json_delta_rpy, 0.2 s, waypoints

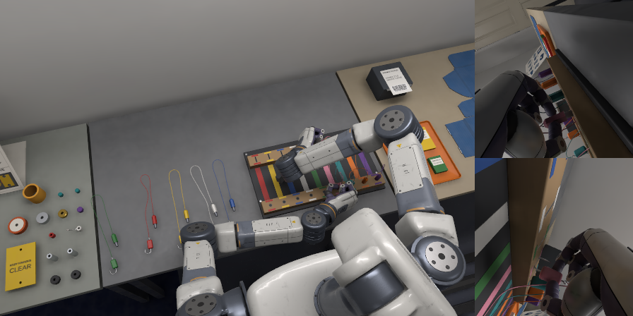R 546 -271 863, -2 -92 -39, 100 -1 -4, 3, tips 18 34 106, 18 59 108, 7 45 64, -10 43 57, -22 41 52. L 390 -261 860, 89 -32 -34, 34 94 2, 1, tips 18 -35 106, 19 -58 108, 6 -44 66, -10 -42 59, -21 -41 53. Base. Camera 36 179 1936, 44 -12 -89, -26 -97 0

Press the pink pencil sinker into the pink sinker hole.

{"right": {"position": {"x": -0.1, "y": 0.0, "z": -0.4}, "rotation": {"roll": 0.3, "pitch": -0.3, "yaw": 0.5}, "grip": 0.00, "thumb": {"thumb_x": 3.1, "thumb_y": 23.6, "thumb_z": -15.6}, "index": {"index_x": 6.0, "index_y": -23.7, "index_z": -18.1}, "middle": {"middle_x": 0.0, "middle_y": 0.3, "middle_z": -1.4}, "ring": {"ring_x": -0.1, "ring_y": 0.2, "ring_z": 0.1}, "little": {"little_x": 1.0, "little_y": -0.7, "little_z": 0.8}}, "left": {"position": {"x": 0.5, "y": 0.1, "z": -0.1}, "grip": 0.00, "thumb": {"thumb_x": 2.1, "thumb_y": -13.1, "thumb_z": -6.5}, "index": {"index_x": 2.9, "index_y": 13.2, "index_z": -8.3}, "middle": {"middle_x": 0.0, "middle_y": -1.0, "middle_z": -1.5}, "ring": {"ring_x": 0.0, "ring_y": -1.0, "ring_z": -2.0}, "little": {"little_x": 0.0, "little_y": -0.5, "little_z": -1.4}}, "base": {"forward": 0.0, "left": 0.2, "turn_left": 0.0}}
